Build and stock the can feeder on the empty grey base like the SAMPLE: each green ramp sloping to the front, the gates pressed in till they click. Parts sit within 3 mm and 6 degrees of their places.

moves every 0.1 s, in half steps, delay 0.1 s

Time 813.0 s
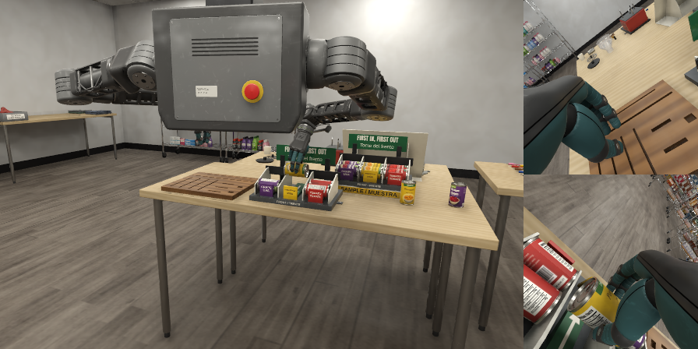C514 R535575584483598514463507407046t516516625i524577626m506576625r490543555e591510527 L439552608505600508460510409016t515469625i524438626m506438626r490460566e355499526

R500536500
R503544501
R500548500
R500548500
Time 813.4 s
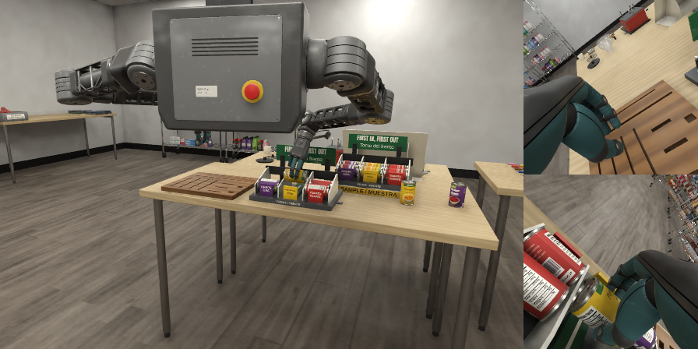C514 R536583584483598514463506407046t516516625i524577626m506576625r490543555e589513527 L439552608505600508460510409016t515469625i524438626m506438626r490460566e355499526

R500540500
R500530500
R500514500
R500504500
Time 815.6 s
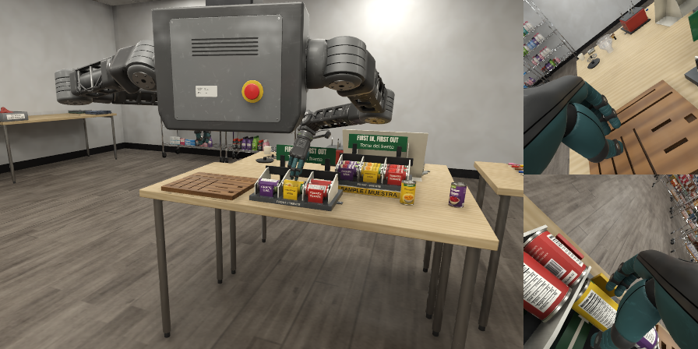C514 R539578583488598514466509407068t515505624i524589626m507588626r490540566e592510527 L439552608505600508460510409016t515469625i524438626m506438626r490460566e355499526

R569486478502484466500
R573498478503482463500
R574502479503484463500
R576502478504484462500
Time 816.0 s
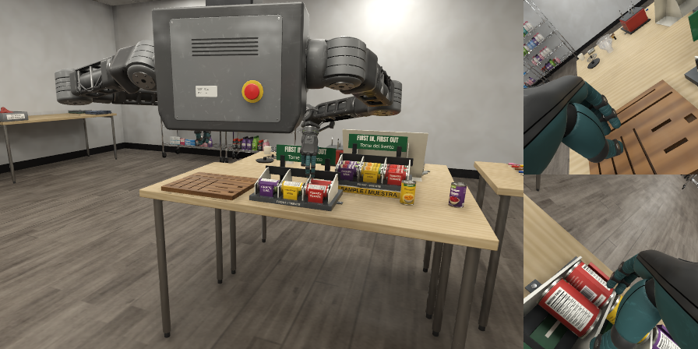C514 R552577580507598516478517404071t515504624i524590626m507590626r490540566e596506526 L439552608505600508460510409016t515469625i524438626m506438626r490460566e355499526

R574504479504482462500
R577502480504482462500
R575504481503484463500
R578504482503484463500
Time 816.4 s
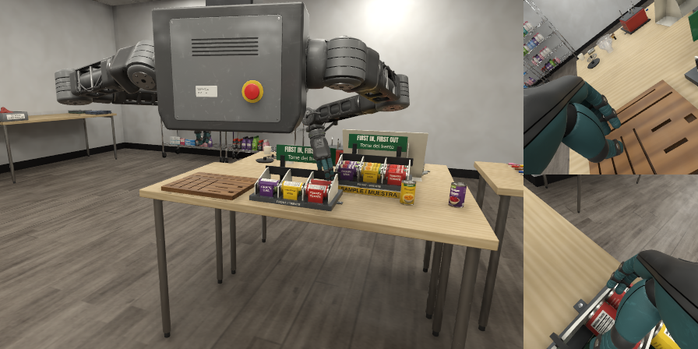C514 R568577576530593521495524403071t515504624i524590626m507590626r490540566e600502523 L439552608505600508460510409016t515469625i524438626m506438626r490460566e355499526

R577504483503482463500
R579504486502482461500
R580504488504484462500
R581506490504484462500
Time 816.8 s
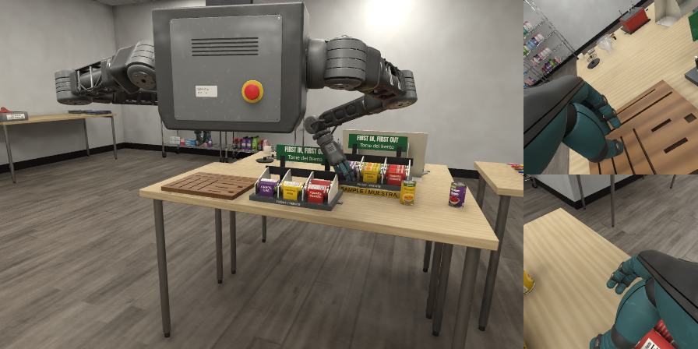C514 R584577573549582528513525404071t515504624i524590626m507590626r490540566e603499521 L439552608505600508460510409016t515469625i524438626m506438626r490460566e355499526

R582504489504484462500
R582504491503482463500
R584504495504482462500
R585506496504484462500
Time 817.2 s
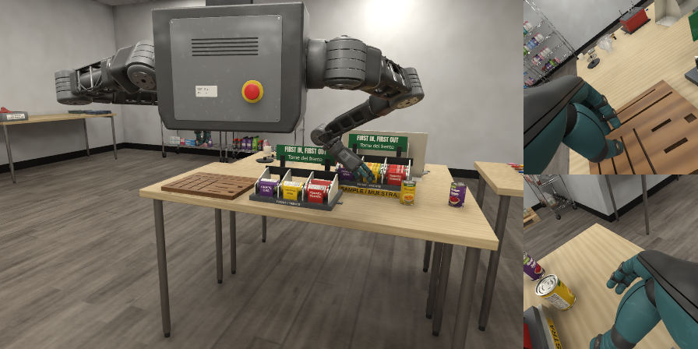C514 R601578571565567537531522407071t515504624i524590626m507590626r490540566e606498518 L439552608505600508460510409016t515469625i524438626m506438626r490460566e355499526

R585506496504484462500e506496494
R586506498503482463500
R587506500503482463500
R589506499503484463500
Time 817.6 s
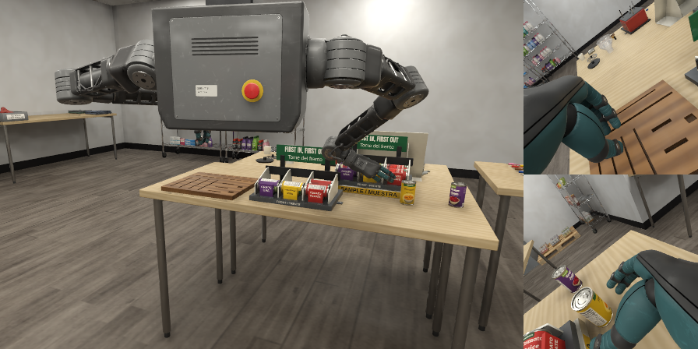C514 R619578571574547547546514413071t515504624i524590626m507590626r490540566e608498517 L439552608505600508460510409016t515469625i524438626m506438626r490460566e355498526

R588506497504484462500
R582504498504484465500
R570504499504484469500
R549502500503490479500
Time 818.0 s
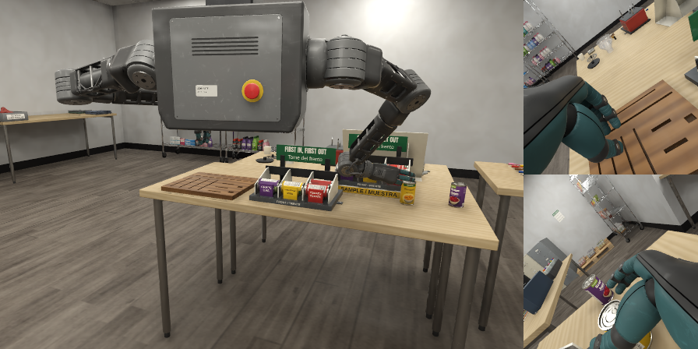C514 R636578571578527557558503419071t515504624i524590626m507590626r490540566e608500515 L439552608505600508460510409016t515469625i524438626m506438626r490460566e355499526

R525502499
R506502501501498497500
hold
hold
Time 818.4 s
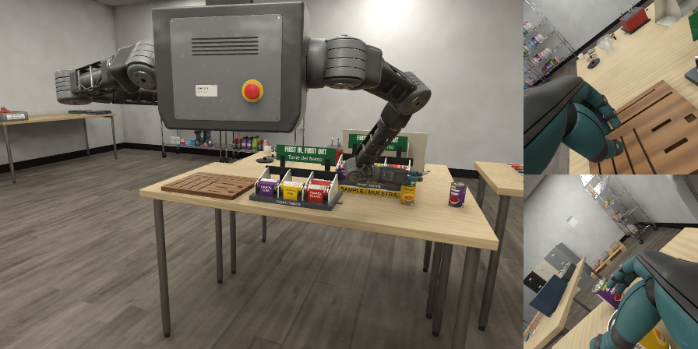C514 R641579572577520560561500421071t515504624i524590626m507590626r490540566e608502515 L439552608505600508460510409016t515469625i524438626m506438626r490460566e355499526

R498524497498502501500
R497548495499502503500
R495562496
R496560498
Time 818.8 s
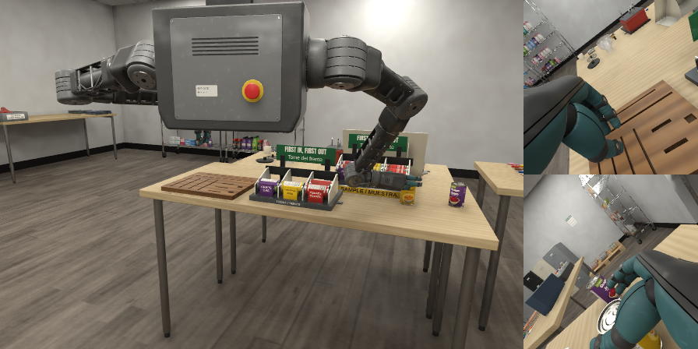C514 R640585571578521559561500420071t515504624i524590626m507590626r490540566e607505516 L439552608505600508460510409016t515469625i524438626m506438626r490460566e355499526

R500558500
R500552500
R498532501
hold
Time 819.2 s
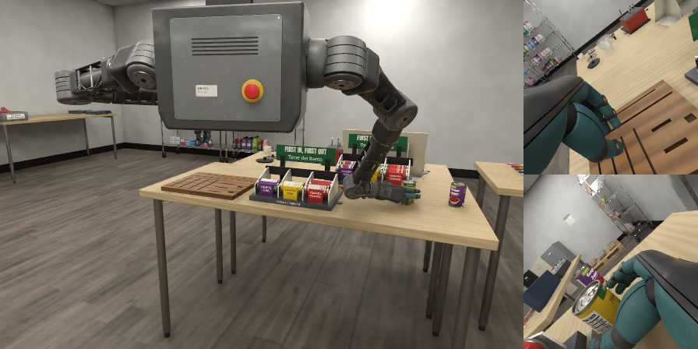C514 R640596571578521559561500420071t515504624i524590626m507590626r490540566e601514517 L439552608505600508460510409016t515469625i524438626m506438626r490460566e355499526

hold
R502500499t500506500i500496500m500495500
hold
Rt500506500i500496500m500495500
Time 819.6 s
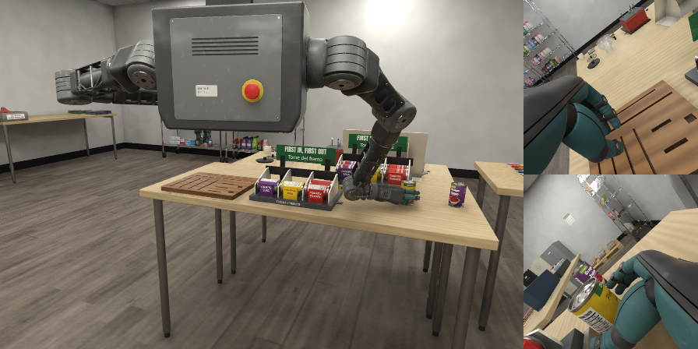C514 R640596571578521559561500420066t515506624i524588626m507587626r490540566e600515517 L439552608505600508460510409016t515469625i524438626m506438626r490460566e355499526

Rt500505500i500496500m500495500
Rt500505500i500496500m500495500
Rt500504500i500496500m500495500
Rt500504500i500495500m500495500
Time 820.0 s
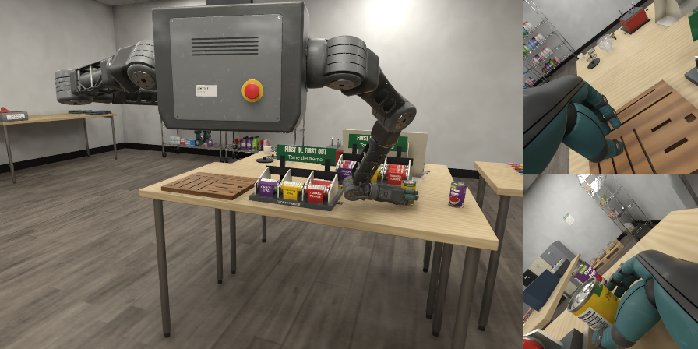C514 R640596571578521559561500420054t515513624i524583626m507581626r490540566e600515517 L439552608505600508460510409016t515469625i524438626m506438626r490460566e355499526

Rt500504500i500495500m500494500
Rt500499500i500495500m500499500
Ri500495500
Rt501517498i499493499m499491498r500500499
Rt503537491i498485497m499482495r500500497
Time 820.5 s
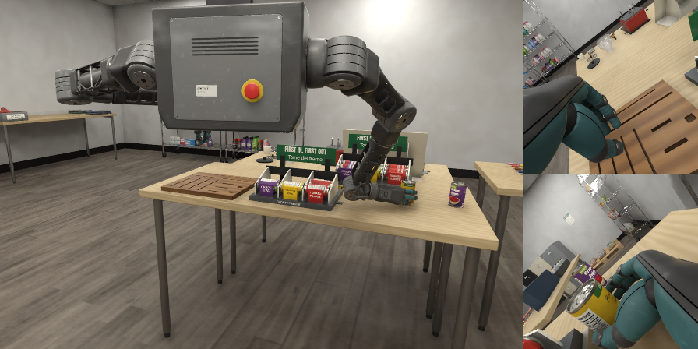C514 R640596571578521559561500420050t515513624i524577626m507578626r490540566e600515517 L439552608505600508460510409016t515469625i524438626m506438626r490460566e355499526

R500498500t505549482i498478494m499477491
R500484500i498478494r500500497
R500470500t505548481i498475493m499475490r500500497
R501460502
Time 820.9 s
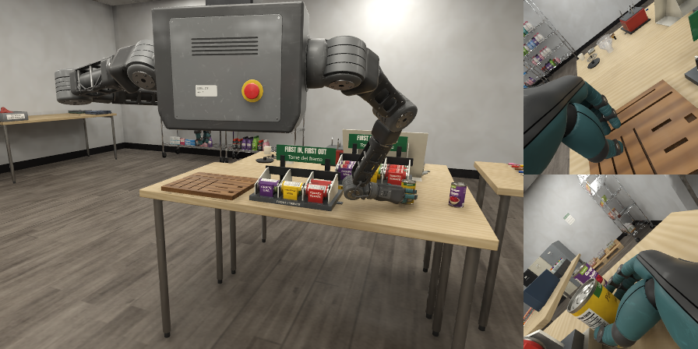C514 R640595570578522559561500420045t515517624i523577625m506576625r490540562e601514517 L439552608505600508460510409016t515469625i524438626m506438626r490460566e355499526

R501464502m500475491r500500497
R503476501
R500490500r500501497
R500498500
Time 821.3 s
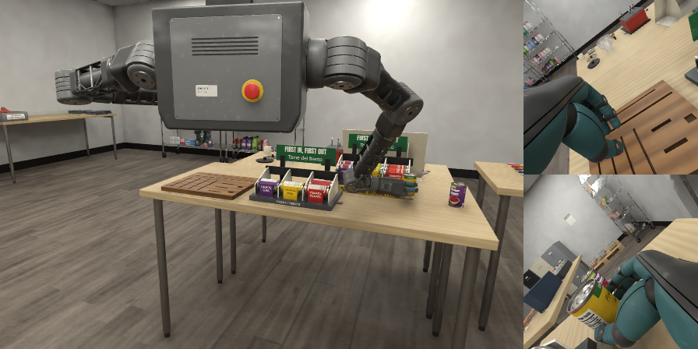C514 R640589571578522559561500421044t514517624i524576625m507576625r490540558e605509516 L439552608505600508460510409016t515469625i524438626m506438626r490460566e355499526

hold
Rr500501499
R498478501
R496442500499502503500
R477420505499504510500r500501499
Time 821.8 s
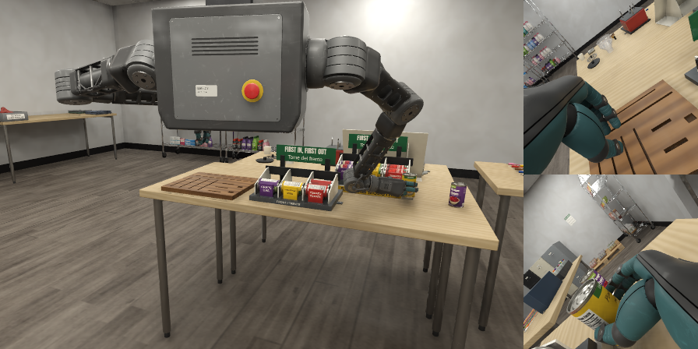C514 R640588571578522559561500421044t514517624i524576625m507576625r490542557e605508516 L439552608505600508460510409016t515469625i524438626m506438626r490460566e355499526

R451426512500510523500
R425446516500514533500
R416462520500516538500e501464509
R416472520500516538500
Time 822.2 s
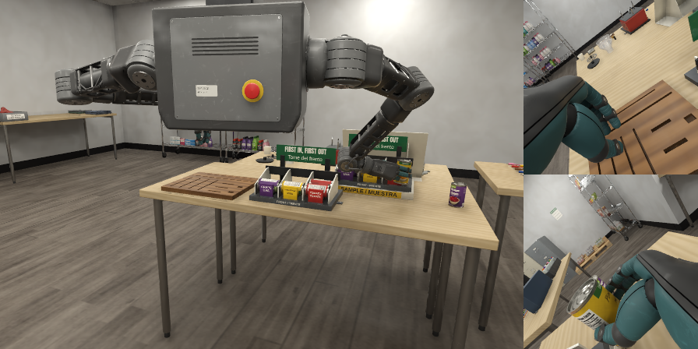C514 R631574572577533555555508417044t514517624i524576625m507576625r490543556e610497514 L439552608505600508460510409016t515469625i524438626m506438626r490460566e355499526

R417474519500516538500
R416474517498516539500
R417476519498516539500
R417476519498516539500
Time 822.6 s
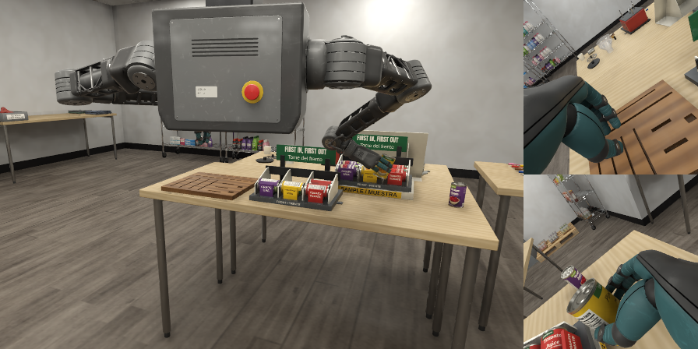C514 R614569575571553546542521412044t514517624i524576625m507576625r490543556e609493516 L439552608505600508460510409016t515469625i524438626m506438626r490460566e355499526

R417476519500516538500
R419474518500516538500e484482520
R419476518500516538500e482474521
R420474519500516538500e481478522
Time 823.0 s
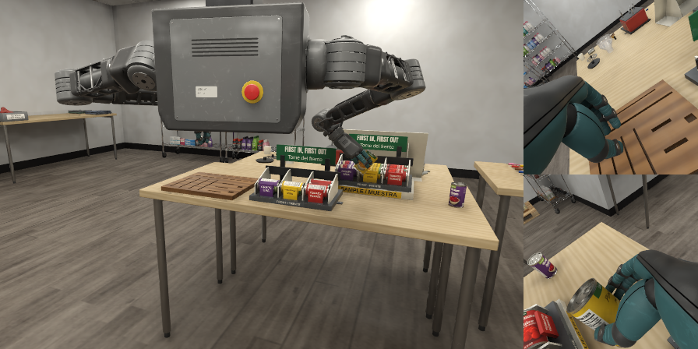C514 R597565579560570538525529408044t514517624i524576625m507576625r490543556e607491519 L439552608505600508460510409016t515469625i524438626m506438626r490460566e355499526

R420476519498516539500
R419476518498514539500t507548481
R421476517500514538500
R421476517500516538500
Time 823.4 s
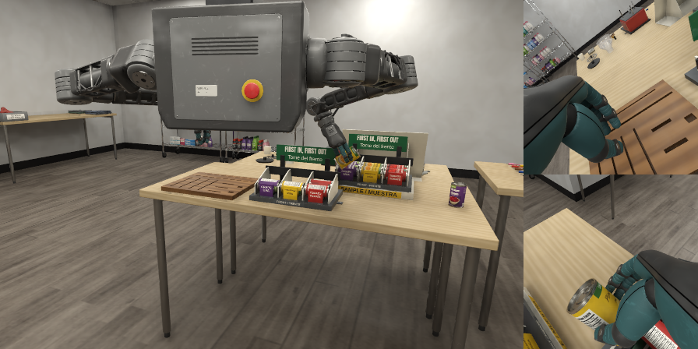C514 R581561582543584532507532406044t514517624i524576625m507576625r490543556e603489523 L439552608505600508460510409016t515469625i524438626m506438626r490460566e355498526

R422476518500516538500
R421478517498516539500
R421478517498516539500
R421480517500516538500
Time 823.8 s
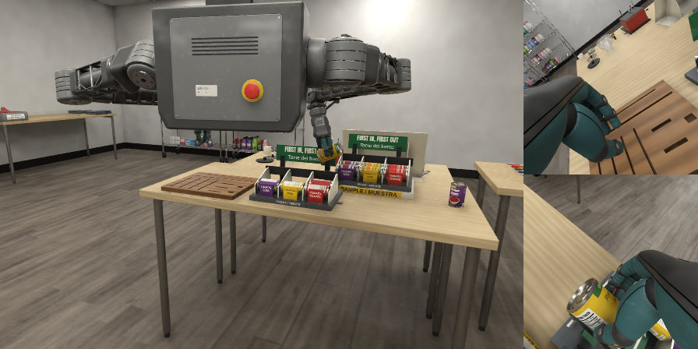C514 R564557586523593528488532406044t516517625i524576625m507576625r490543556e600490525 L439552608505600508460510409016t515469625i524438626m506438626r490460566e355498526

R421482517500514538500
R422496516500514538500
R422512516500516538500
R437542513500514531500
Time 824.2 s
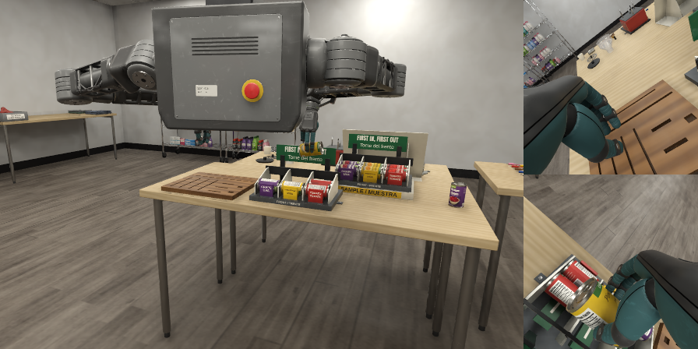C514 R545554589499597526468524408044t516516625i524576625m507576625r490543556e597495528 L439552608505600508460510409016t515469625i524438626m506438626r490460566e355498526

R462574507500508519500
R488586503
R499572498
R500544500
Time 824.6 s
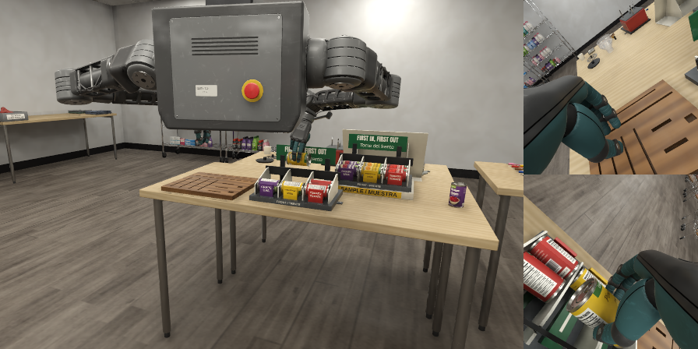C514 R538566590489596526461520410044t516516625i524576625m507576625r490543556e594502528 L439552608505600508460510409016t515469625i524438626m506438626r490460566e355498526

hold
R501504502
hold
hold
R501498502501496502500
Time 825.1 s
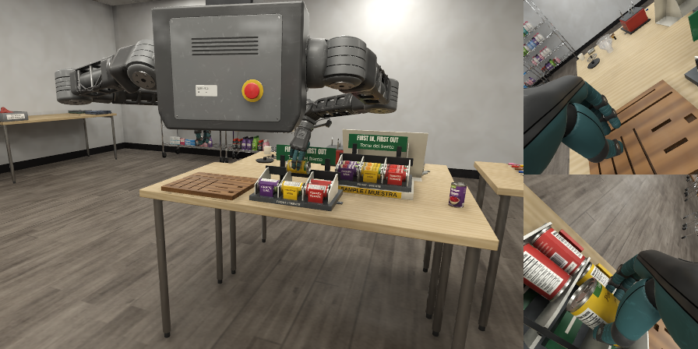C514 R538572590489596526461520410044t516516625i524576625m507576625r490543556e593504528 L439552608505600508460510409016t515469625i524438626m506438626r490460566e355498526

R502498503502494503500t504548480
R502508503
R501522502500498500500
R499538498
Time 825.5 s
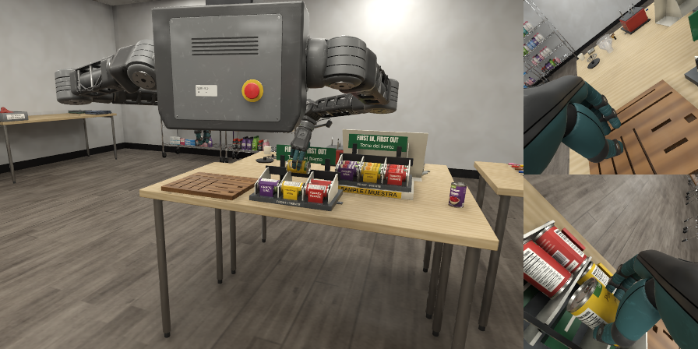C514 R538573591487595527463520409044t516517624i524577625m507576625r490543556e593504528 L439552608505600508460510409016t515469625i524438626m506438626r490460566e355498526

R499544498
R499548498
R500546500
R500540500
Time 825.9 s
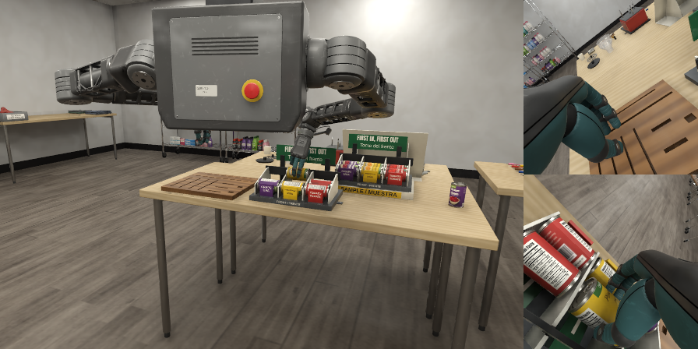C514 R538582591487596526463520409044t516517624i524577625m507576625r490543556e591509528 L439552608505600508460510409016t515469625i524438626m506438626r490460566e355498526

R501528502
R501516502
hold
hold
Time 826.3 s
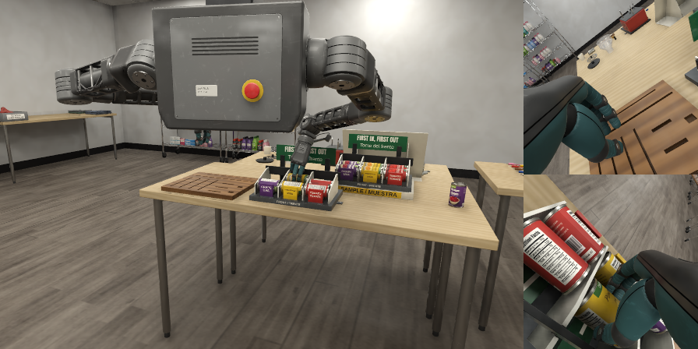C514 R538587591487596526463520409044t516517624i524576625m507575625r490543556e589510528 L439552608505600508460510409016t515469625i524438626m506438626r490460566e355498526

hold
R499500498500500500500
hold
hold
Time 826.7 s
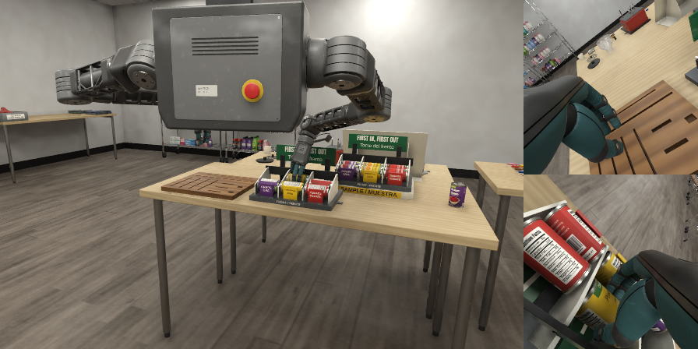C514 R538587591487596526463519409044t516516624i524576625m507575625r490543556e589511528 L439552608505600508460510409016t515469625i524438626m506438626r490460566e355498526

hold
R500500500500500500500
hold
hold
Rt503548480m499476491
